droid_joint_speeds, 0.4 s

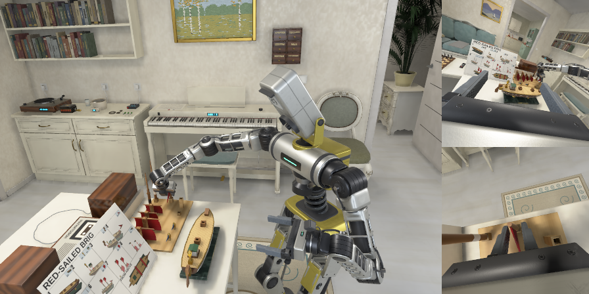R joints 74 48 -100 46 -111 90 131, 447 -554 832, -35 -46 -82, -80 60 1, 26. L joints -3 23 33 135 -84 73 -27, 374 218 1103, 62 -78 -7, -77 -62 13, 110. Torso joints 422. Base. Camera 808 814 1725, -40 -81 -42, -89 46 -4

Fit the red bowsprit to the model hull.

[-0.04, 0.00, 0.00, -0.04, 0.00, -0.05, -0.02, 0.77, 0.00, 0.00, 0.00, 0.00, 0.00, 0.00, 0.00, 0.00, 0.000, 0.000, 0.000, 0.000]
